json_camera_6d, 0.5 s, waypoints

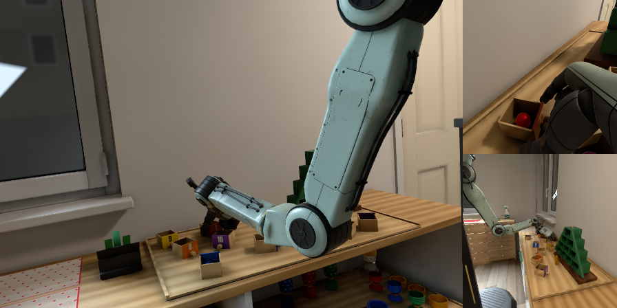R -51 250 1091, -33 77 54, 75 -14 65, 51, tips 19 8 149, 19 104 150, 8 52 89, -13 49 80. Base. Camera 391, -10 -99 -10
{"arm": {"position": [-0.051, 0.250, 1.091], "rotation": [-0.577, -0.621, 0.531, 0.748, -0.140, 0.649], "gripper": 0.051, "thumb": [0.019, 0.008, 0.149], "index": [0.019, 0.104, 0.150], "middle": [0.008, 0.052, 0.089], "ring": [-0.013, 0.049, 0.080]}, "base": [0.000, 0.000, 0.000]}

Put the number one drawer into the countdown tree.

{"arm": {"position": [-0.051, 0.250, 1.091], "rotation": [-0.577, -0.621, 0.531, 0.748, -0.139, 0.649], "gripper": 0.040, "thumb": [0.019, 0.016, 0.149], "index": [0.019, 0.098, 0.150], "middle": [0.008, 0.052, 0.090], "ring": [-0.013, 0.048, 0.080]}, "base": [0.000, 0.000, 0.000]}
